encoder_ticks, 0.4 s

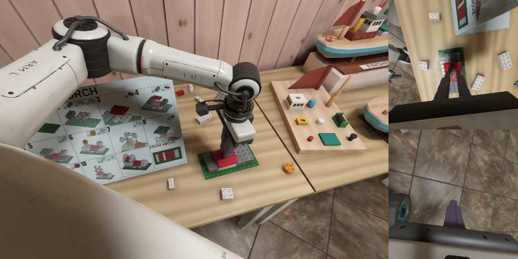R joints -16 9 9 28 -87 -3 -98, 73 -423 333, 19 -27 -94, -5 -96 26, 0. L joints 85 22 -100 93 -96 79 -157, 453 68 816, 0 0 -100, 75 66 0, 20. Torso joints 343. Base. Head 25 52. Camera 138 32 1305, 56 26 -79, 42 -91 0
1861,2149,2155,2366,1062,2011,936,0,3010,2303,914,3109,958,2941,261,20,343,0,0,2048,2333,2639

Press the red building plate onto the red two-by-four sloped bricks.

1861,2149,2155,2367,1063,2011,935,0,3007,2303,912,3107,955,2938,260,7,343,0,0,2048,2333,2639
